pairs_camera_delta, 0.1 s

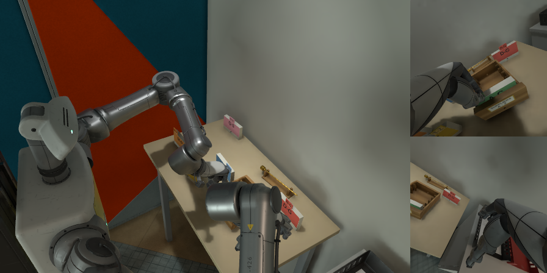R 137 254 809, -1 78 63, 92 -24 31, 104, tips 9 -10 133, 25 112 135, 7 113 135, -11 113 131. L 54 193 1158, 13 77 63, -83 42 -35, 0, tips 17 -44 134, 18 -56 135, 7 -49 68, -11 -46 60. Base. Camera 995, 1 -78 -63

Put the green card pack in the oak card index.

R: position x=+0 y=+0 z=+0 rotation rx=-0.1 ry=+0.0 rz=+0.0 | L: position x=+0 y=+2 z=+2 thumb thumb_x=+0 thumb_y=+1 thumb_z=+0 index index_x=+0 index_y=+0 index_z=+0 middle middle_x=+0 middle_y=+1 middle_z=+0 ring ring_x=+0 ring_y=+1 ring_z=+0 | base forward=+0 left=+0 turn_left=+0.0
